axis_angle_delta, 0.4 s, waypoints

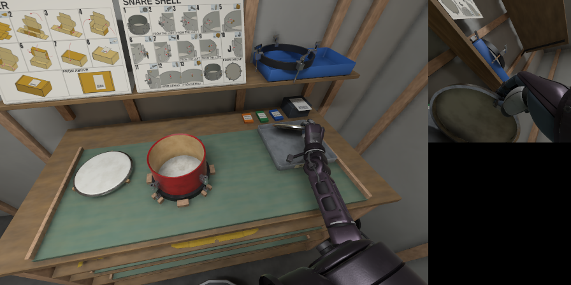R 484 -564 163, 77 -48 -42, 36 -23 91, 0, tips 12 36 102, 19 44 105, 4 44 104, -9 36 47, -18 35 43. Base. Head -22 46. Camera 125 -34 622, 65 -26 -72, -37 -93 0

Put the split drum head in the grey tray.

position: -1.8 1.1 -3.5; rotation: 0.48 0.88 0.00 4.2; thumb: 0.3 2.6 -1.4; index: -0.4 -2.0 -1.1; middle: 0.0 -1.8 -1.4; ring: 0.0 -0.1 0.0; little: 0.0 0.0 0.0
base: 0.0 0.0 0.0
head: 0.1 0.0
